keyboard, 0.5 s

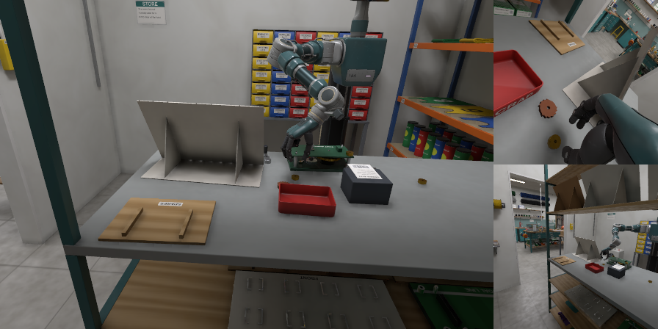R 185 368 944, 0 100 0, -98 0 -18, 36, tips 15 21 124, 24 72 126, 6 72 125, -10 40 66, -21 39 60. Base. Camera 455, 1 39 92, 100 -2 0

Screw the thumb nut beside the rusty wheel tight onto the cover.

> d1 f37 s1 q20
